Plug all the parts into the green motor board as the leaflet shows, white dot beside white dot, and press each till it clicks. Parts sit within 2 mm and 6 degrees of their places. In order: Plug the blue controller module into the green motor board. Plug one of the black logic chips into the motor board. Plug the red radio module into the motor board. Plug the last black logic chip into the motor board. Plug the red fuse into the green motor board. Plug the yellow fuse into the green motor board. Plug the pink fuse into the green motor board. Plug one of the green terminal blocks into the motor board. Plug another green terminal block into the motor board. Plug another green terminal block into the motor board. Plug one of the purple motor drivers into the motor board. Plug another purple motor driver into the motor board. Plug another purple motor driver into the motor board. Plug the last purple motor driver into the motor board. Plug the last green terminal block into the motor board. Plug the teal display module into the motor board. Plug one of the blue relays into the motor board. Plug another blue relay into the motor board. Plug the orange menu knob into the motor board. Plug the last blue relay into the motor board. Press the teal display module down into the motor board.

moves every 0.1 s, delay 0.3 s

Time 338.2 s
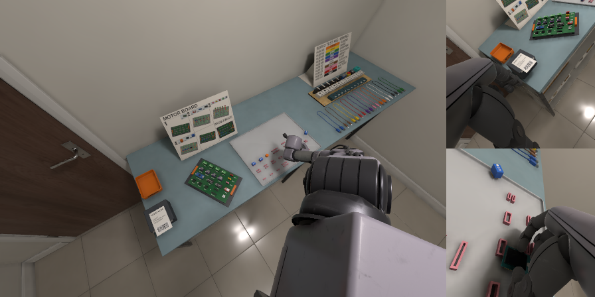C560 R615730372500600500596500529011t515527608i522563609m505543575r489540566l473538559e602624306 L427640188518597483514480403096t515512623i526395624m505394625r484394622l460398603e464626116 E436560

hold
Ri500502501
Rt501501501
Ri500499501
Rt500504501i499496501
hold
Rt500499500i499495500
Rt501501499i500498499
Rt501504498i500497498m500500498r500500498l500500499
R499501498t501506498i500497498m500500497r500500497l500500498
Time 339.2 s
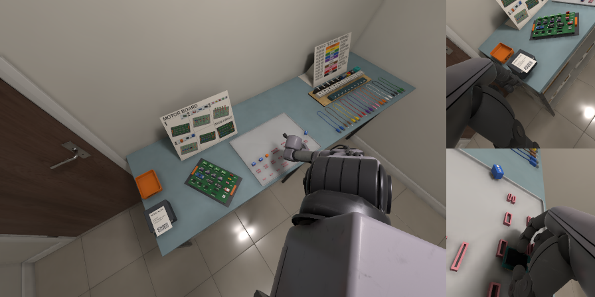C560 R615730373500600500596500529008t515530608i522562610m505544574r489540566l473538559e602624306 L427640188518597483514480403096t515512623i526395624m505394625r484394622l460398603e464626116 E436560

R499498499m500500497
R500494499t501505499m500500497r500501498l500501498
R500488500
R501485500t501505499i500495498m500500498r500501498l500501498
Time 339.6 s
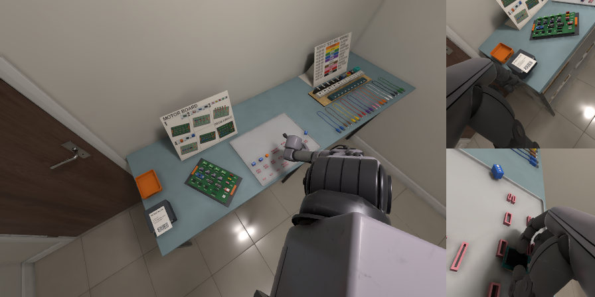C560 R615730373500600500596500529008t515529608i522561609m505544573r489540565l473538559e602624306 L427640188518597483514480403096t515512623i526395624m505394625r484394622l460398603e464626116 E436560

R500490500
Rt501507497i499493497m500500498r500500498l500500498
R499500500
Rt501509497i499492497m500500498r500500498
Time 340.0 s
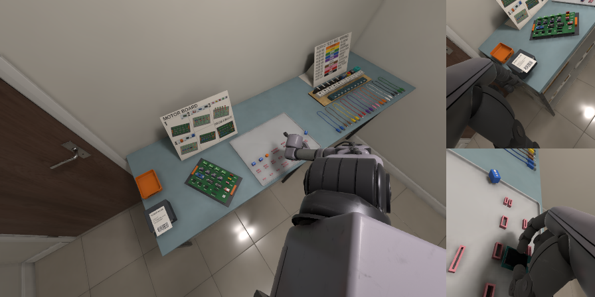C560 R615726372500600500596500529008t515530608i522561609m505544570r489541562l473539556e606620308 L427640188518597483514480403096t515512623i526395624m505394625r484394622l460398603e464626116 E436560

hold
Rt502511496i499491496m500500498r500501498l500501499
R500495500
R500486500t502513494i499489494m500500498l500501498
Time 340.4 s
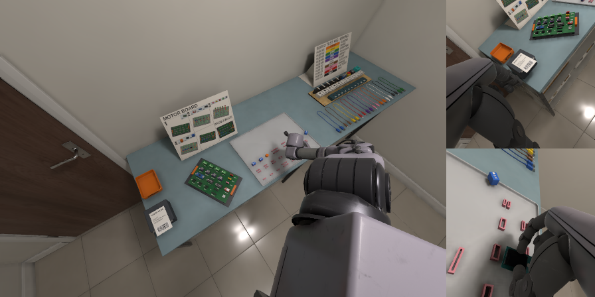C560 R615725372500600500596500529007t515530609i522560609m505544568r488541560l473538554e607618308 L427640188518597483514480403096t515512623i526395624m505394625r484394622l460398603e464626116 E436560

R497479499500496500500
R491477495500491500500t503514494i499488494m500501498r500500499
R479480489500482500500
R467485483499473501500
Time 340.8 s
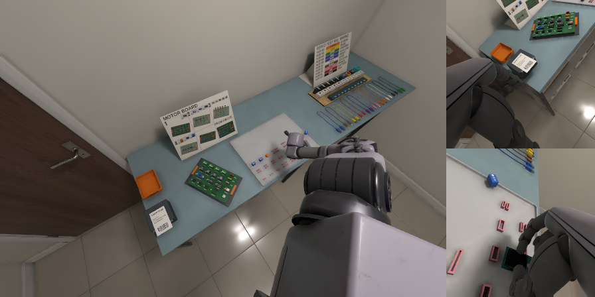C560 R615722372500600500596500529007t515530609i522560610m505544566r488542558l472539553e609615310 L427640188518597483514480403096t515512623i526395624m505394625r484394622l460398603e464626116 E436560

R460492479499467501500t503514493i499487493m500500499r500501499l500501499
R457497479499464501500
R455500478499462501500
R455501478500462502500
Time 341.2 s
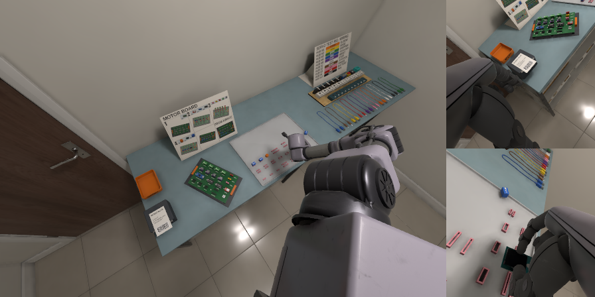C560 R606714368500600500585500552007t515530609i522560610m505545564r488542557l472540552e616602312 L427640188518597483514480403096t515512623i526395624m505394625r484394622l460398603e464626116 E436560

R455501478500462502500
R455501478499462501500
R454500478499462501500
R454500478499462501500
